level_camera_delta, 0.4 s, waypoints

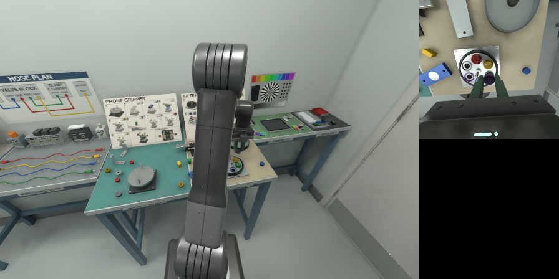R 147 535 604, 0 100 0, 98 0 21, 24. Base. Camera 648, 0 62 79, 100 0 0

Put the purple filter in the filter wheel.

R438530459500500501476 B500500500
